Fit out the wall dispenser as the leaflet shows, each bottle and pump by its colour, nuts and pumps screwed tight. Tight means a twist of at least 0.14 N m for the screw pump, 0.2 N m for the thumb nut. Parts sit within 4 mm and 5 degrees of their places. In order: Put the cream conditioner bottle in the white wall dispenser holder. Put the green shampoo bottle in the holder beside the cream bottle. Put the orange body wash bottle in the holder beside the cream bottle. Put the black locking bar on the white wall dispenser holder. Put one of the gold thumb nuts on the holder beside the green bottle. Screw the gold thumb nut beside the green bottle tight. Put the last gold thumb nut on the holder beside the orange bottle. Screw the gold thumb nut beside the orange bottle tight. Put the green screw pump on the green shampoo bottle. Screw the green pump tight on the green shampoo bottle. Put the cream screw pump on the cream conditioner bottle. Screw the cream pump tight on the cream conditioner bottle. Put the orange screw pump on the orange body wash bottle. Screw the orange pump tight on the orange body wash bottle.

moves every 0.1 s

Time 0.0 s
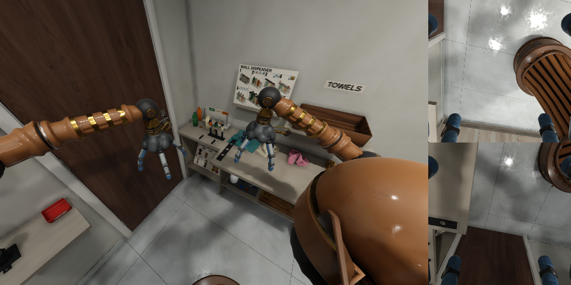C540 R551626383500600500410500456196t500390679i609500679m500609679r391500679e633599336 L435637379500600500590500544195t500610679i610500679m500390679r390500679e367560299 E474540

R499499498 L499499498t500499500i499500500m500501500r501500500
Lt500494500i494500500m500506500r506500500
L500498499t500488500i488500500m500512500r512500500
L500497499t500489500i488500500m500512500r512500500
Lt500492500i489500500m500511500r511500500
Lt500495500i489500500m500511500r511500500
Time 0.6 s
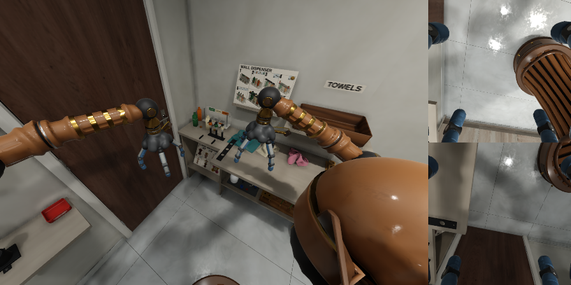C540 R550626383500600500410500456196t500390679i609500679m500609679r391500679e633599336 L435636379500600500590500544170t500595679i594500679m500406679r406500679e367560299 E474540

Lt500495500i489500500m500511500r511500500
Lt500494500i489500500m500511500r511500500
Lt500492500i489500500m500511500r511500500
Lt500492500i489500500m500511500r511500500
L499499497t500491500i489500500m500512500r511500500
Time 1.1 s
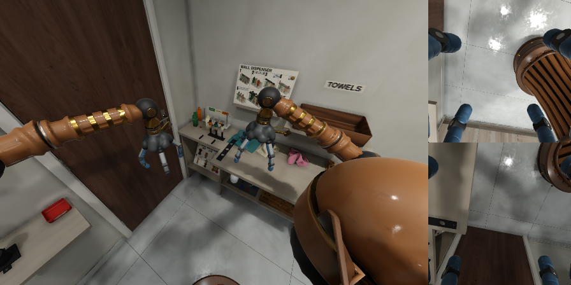C540 R550626383500600500410500456196t500390679i609500679m500609679r391500679e633599336 L435636379500600500590500544141t500584679i577500679m500424679r424500679e367560299 E474540

Lt500491500i488500500m500512500r512500500
Lt500491500i488500500m500512500r512500500
Lt500491500i488500500m500512500r512500500
R500499499 L500499498t500491500i488500500m500512500r512500500
L500498498t500489500i488500500m500512500r512500500
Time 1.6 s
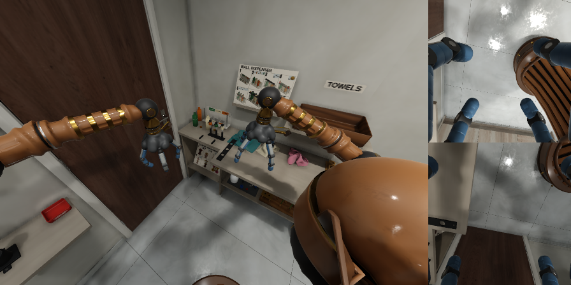C540 R551626383500600500410500456196t500390679i609500679m500609679r391500679e633599336 L435636379500600500590500544108t500570679i559500679m500442679r441500679e367560299 E474540

R500495498e499496502 L499495498t500488500i488500500m500513500r512500500e502498502
R499488498e499490502 L499489498t500488500i487500500m500513500r513500500e502491502
R499481498e498483502 L500481498t500487500i487500500m500513500r513500500e502485502
R499475498e498478503 L500475498t500487500i487500500m500513500r513500500e502480502
R500474498e498477503 L499475498t500487500i487500500m500513500r513500500e502479502
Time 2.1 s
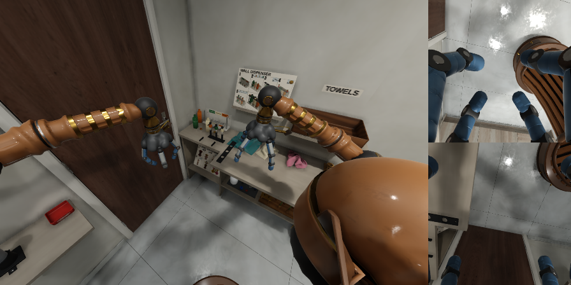C540 R551625383500600500410500456196t500390679i609500679m500609679r391500679e633600336 L435634378500600500590500544068t500549679i539500679m500461679r461500679e367560299 E474540

R500476499e498478503 L499476499t500487500i494500500m500506500r506500500e502480502
R500479499e498480502 L500479499t500487499i494500499m500505499r506500499e502481502
R499479499e498480502 L500480499t500497499i494500498m500506498r506500498e502481502
R499478498e498479502 L499478498t500491496i482500493m500518493r518500493e502480502
R499477498e499479502 L499477498t500498500i499500500m500501500r501500500e502480502
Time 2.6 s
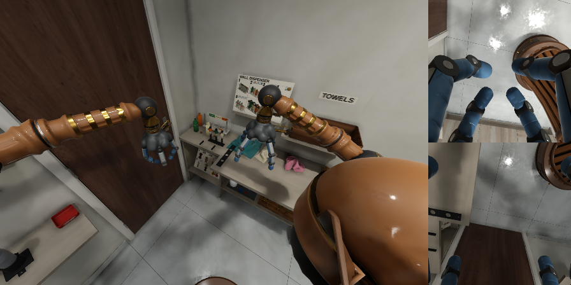C540 R551625383500600500410500456196t500390679i609500679m500609679r391500679e633599336 L435634378500600500590500544038t500534677i524500676m500476676r476500676e367560299 E474540

R500479498e499480502 L500479498t500498501i504500502r496500502e502482502
R500484498e499484501 L500484498t500500502e502486502
R500491498e498490500 L500492498t500496499i495500498m500505498r505500498e502491503
Lt500500501i501500500m500498500r499500500
Lt500499501i502500501m500497501r498500501
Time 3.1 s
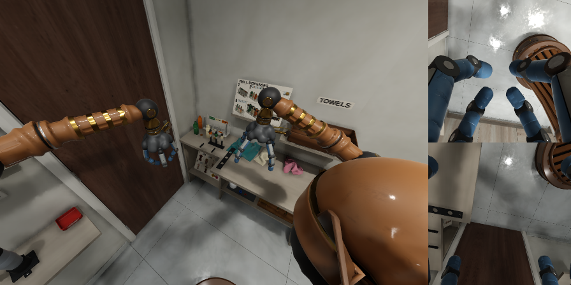C540 R551627383500600500410500456196t500390679i609500679m500609679r391500679e633599336 L435636378500600500590500544041t500532679i528500678m500472677r472500678e367560299 E474540

Lt500500501
R499498498 Lm500498501
L499498498
hold
L500499498500500499500
L502501497500499498500
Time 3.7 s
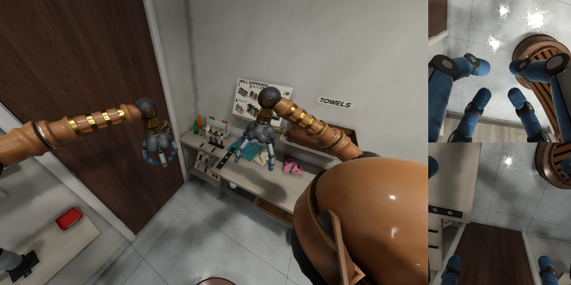C540 R551626383500600500410500456196t500390679i609500679m500609679r391500679e633599336 L435636378501600500590499545044t500532679i531500679m500468679r469500679e366560299 E474540

L504502497500499496500e499502499
L506502496500499494500e498503499
L507502495500498493500e496504497
L509503494500497492500e495505496
L511504494500497490500e494506495
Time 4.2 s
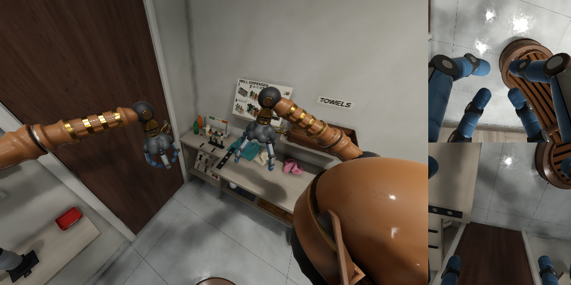C540 R551626383500600500410500456196t500390679i609500679m500609679r391500679e633599336 L440638377513599500587489548044t500532679i531500679m500468679r469500679e364561297 E474540

L512503495500497489500e493506494
L513502495500496488500e491509492
L514501494500494486500e489510490
L516499494500493484500e489511490
L516497495500493483500e489509489
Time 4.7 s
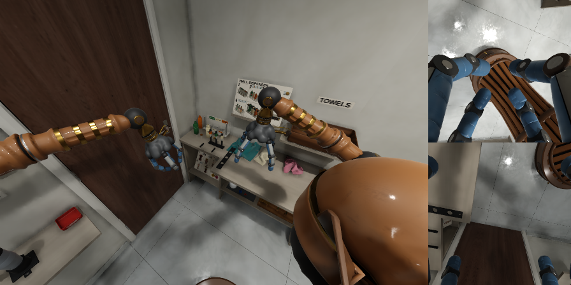C540 R551626383500600500410500456196t500390679i609500679m500609679r391500679e633599336 L449639375537593502576468556044t500532679i531500679m500468679r469500679e359564292 E474540

L516494497500492483500e490510490
L516491498500491482500e487512486
L515488499500489480500e486512484
L513486501499487479500e487514485
L510482503499486479500e486515484
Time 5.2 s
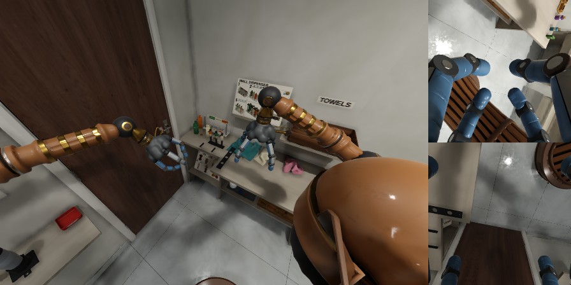C540 R551627383500600500410500456196t500390679i609500679m500609679r391500679e633600336 L459633376566574512548447570044t500532679i531500679m500468679r469500679e352569284 E474540

L506480505499485478500e486514482
L503479508499484477500e485516479
L499475511499482477500e486516479
L494474513498481478500e487517479
L492473513498481477500e489516481
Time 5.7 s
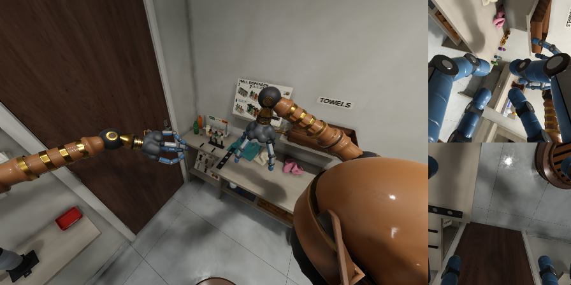C540 R551626383500600500410500456196t500390679i609500679m500609679r391500679e633599336 L460619383583544535498439580044t500532679i531500679m500468679r469500679e344574273 E474540

L491473513498481477500e490518481
L491473512497481478500e491519482
L492473511496481478500e494519486
L492476509495481478500e496517489
L491479508494481479500e496517489
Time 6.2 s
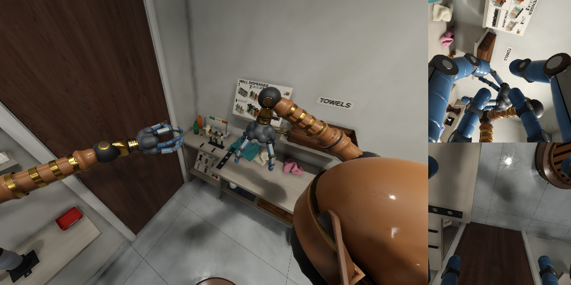C540 R551627383500600500410500456196t500390679i609500679m500609679r391500679e633599336 L455604391577516562448457574044t500532679i531500679m500468679r469500679e340580264 E474540

L488485507493481480500
L484489505492481481500
L481496503490481483500e498515491
L479503501489481484500e498516491
L477510498487481485500e498517490
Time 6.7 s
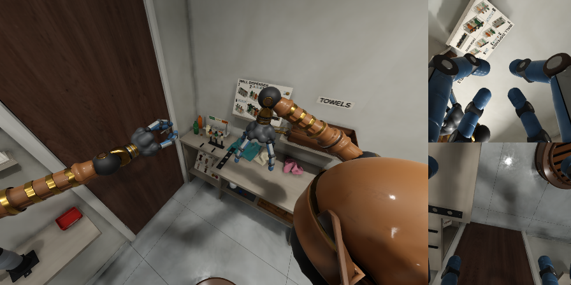C540 R551626383500600500410500456196t500390679i609500679m500609679r391500679e633599336 L445602395554508584416493554044t500532679i531500679m500468679r469500679e338586258 E474540

L475514496486481486500e498515490
L473519493484481487500e499511492
L471524491483481487500e498508492
L468528489481480487500e498505493
L466531486479480487500e499506493
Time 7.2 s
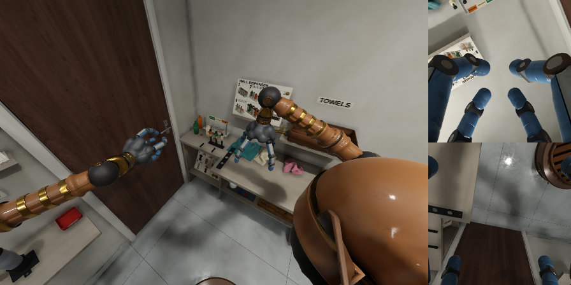C540 R551626383500600500410500456196t500390679i609500679m500609679r391500679e633599336 L427615391525527593406529517044t500532679i531500679m500468679r469500679e336593252 E474540

L467533482478481488500e499503494
L469535478478481489500e498503494
L472535473478482490500e499503495
L476534468478483491500e499501496
L479534464478484492500e498500495
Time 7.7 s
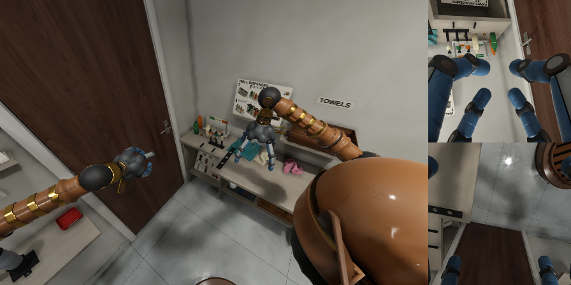C540 R551626383500600500410500456196t500390679i609500679m500609679r391500679e633599336 L411636377504560580416545470044t500532679i531500679m500468679r469500679e335596247 E474540

L482533461478486493500e499502495
L485531459478487494500e499504495
L488529456479488494500e500504495
L491527455479489495500e499502496
L493524455480491496500e500502497
